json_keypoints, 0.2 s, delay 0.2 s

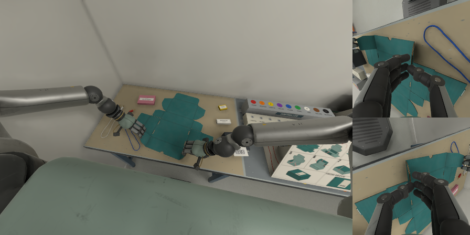R 332 -10 78, 10 53 -85, 16 83 53, 0, tips 0 -2 141, 23 11 146, 0 12 147, -23 11 146. L 388 281 74, -9 -53 -84, 16 83 -54, 0, tips 0 0 140, 23 -11 147, 0 -13 147, -23 -11 147. Base. Head 11 56. Camera 122 14 701, 55 11 -83, 19 -98 0
{"right": {"points": [319.9, -72.8, 179.8, 330.1, -18.1, 73.0, 333.3, -1.5, 83.7], "thumb": [0.0, -2.1, 140.5], "index": [23.0, 10.7, 146.4], "middle": [0.0, 12.2, 146.8], "ring": [-23.0, 10.9, 146.4]}, "left": {"points": [398.7, 344.7, 175.5, 389.3, 289.1, 69.1, 386.0, 272.6, 79.9], "thumb": [0.0, 0.1, 139.5], "index": [23.0, -11.4, 146.7], "middle": [0.0, -12.7, 147.2], "ring": [-23.0, -11.2, 146.8]}, "base": [0.0, 0.0, 0.000], "head": [0.193, 0.977]}

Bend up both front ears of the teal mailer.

{"right": {"points": [320.5, -71.4, 175.3, 329.7, -21.7, 65.3, 334.9, 5.2, 82.7], "thumb": [0.0, -20.1, 148.0], "index": [23.0, 10.3, 146.5], "middle": [0.0, 10.3, 146.5], "ring": [-23.0, 10.3, 146.5]}, "left": {"points": [397.7, 344.4, 172.3, 387.7, 287.6, 66.6, 384.4, 271.2, 77.6], "thumb": [0.0, 5.0, 142.6], "index": [23.0, -11.0, 146.8], "middle": [0.0, -11.1, 146.8], "ring": [-23.0, -11.0, 146.8]}, "base": [0.1, 0.0, 0.001]}
